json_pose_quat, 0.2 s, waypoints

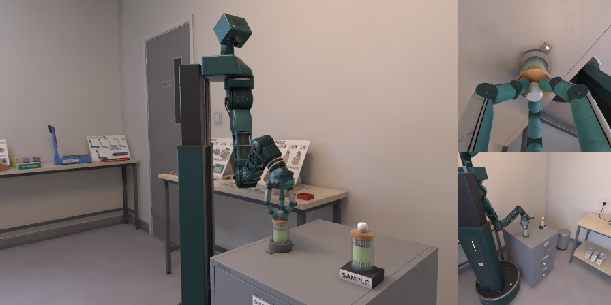R 258 -330 122, 0 0 -100, -81 59 -1, 17, tips 0 -17 151, 14 8 152, -16 9 152. Base. Camera 265 -1418 422, -16 98 -8, 99 16 -2
{"arm": {"position": [0.258, -0.330, 0.122], "rotation": [0.001, -0.451, 0.892, -0.002], "gripper": 0.017, "thumb": [0.000, -0.017, 0.151], "index": [0.014, 0.008, 0.152], "middle": [-0.016, 0.009, 0.152]}, "base": [0.000, 0.000, 0.000]}

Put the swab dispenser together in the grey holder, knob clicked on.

{"arm": {"position": [0.257, -0.329, 0.111], "rotation": [0.001, -0.451, 0.892, 0.001], "gripper": 0.002, "thumb": [0.000, 0.003, 0.140], "index": [-0.011, -0.006, 0.135], "middle": [0.009, -0.007, 0.135]}}
